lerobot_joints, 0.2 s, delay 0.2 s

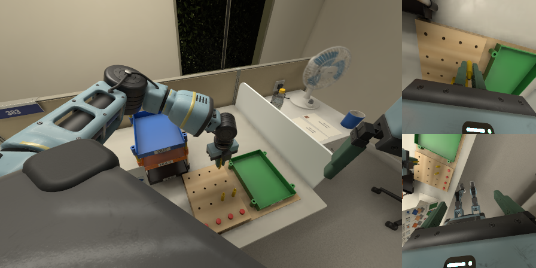R joints 113 29 -62 116 -69 115 -87, 347 -116 454, 0 0 -100, 0 -100 0, 110. L joints 106 31 -117 91 89 -63 -67, 497 179 115, 1 1 -100, 80 -61 1, 13. Torso joints 482. Base. Head 32 44. Camera 128 44 658, 61 38 -69, 53 -85 0
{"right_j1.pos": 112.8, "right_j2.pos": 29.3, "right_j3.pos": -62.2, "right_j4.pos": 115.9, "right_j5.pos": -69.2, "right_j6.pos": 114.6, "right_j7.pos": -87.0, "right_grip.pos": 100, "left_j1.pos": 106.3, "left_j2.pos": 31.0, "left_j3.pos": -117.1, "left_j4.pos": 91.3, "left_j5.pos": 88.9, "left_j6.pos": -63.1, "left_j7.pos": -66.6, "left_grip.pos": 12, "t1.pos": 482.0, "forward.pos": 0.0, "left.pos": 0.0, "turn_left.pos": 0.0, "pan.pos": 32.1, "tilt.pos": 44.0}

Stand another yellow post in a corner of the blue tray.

{"right_j1.pos": 112.4, "right_j2.pos": 29.4, "right_j3.pos": -62.4, "right_j4.pos": 115.9, "right_j5.pos": -69.5, "right_j6.pos": 114.5, "right_j7.pos": -87.2, "right_grip.pos": 100, "left_j1.pos": 111.5, "left_j2.pos": 41.0, "left_j3.pos": -116.3, "left_j4.pos": 89.2, "left_j5.pos": 94.5, "left_j6.pos": -67.7, "left_j7.pos": -80.9, "left_grip.pos": 0, "t1.pos": 483.6, "forward.pos": 0.0, "left.pos": 0.0, "turn_left.pos": 0.0, "pan.pos": 32.0, "tilt.pos": 44.0}
